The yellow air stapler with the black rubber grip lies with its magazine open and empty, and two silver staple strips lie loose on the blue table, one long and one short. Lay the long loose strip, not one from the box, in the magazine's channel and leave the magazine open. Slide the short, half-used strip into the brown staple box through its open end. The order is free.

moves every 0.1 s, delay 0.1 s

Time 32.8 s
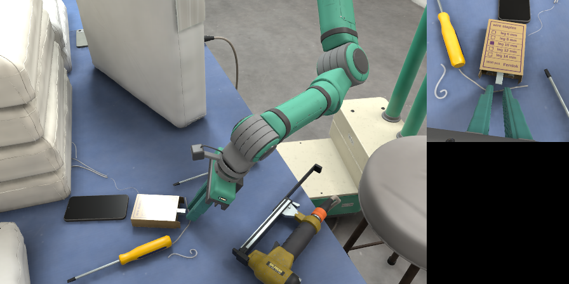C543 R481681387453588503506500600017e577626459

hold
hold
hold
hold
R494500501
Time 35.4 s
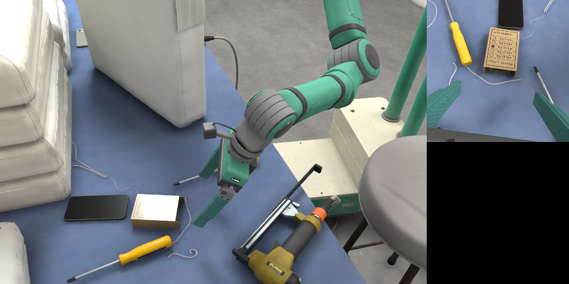C543 R487666387453588503507500600128e582623457

hold
hold
hold
hold
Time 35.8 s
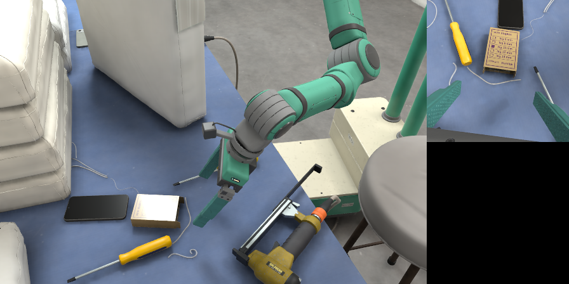C543 R487666387453588503507500600128e582623457

done
